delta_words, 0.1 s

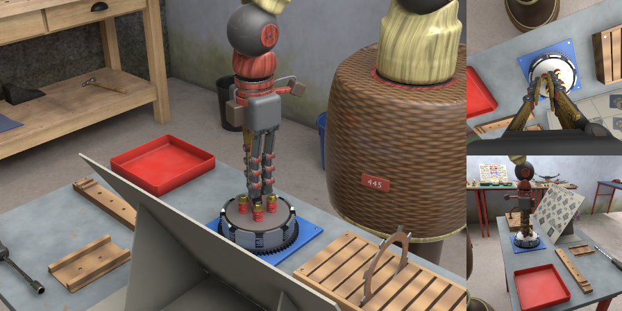R 23 525 840, 0 100 0, 47 0 -88, 15. Camera 620, -2 49 87, 100 3 0

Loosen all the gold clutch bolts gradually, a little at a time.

R down 1 tipaway 0 close 15
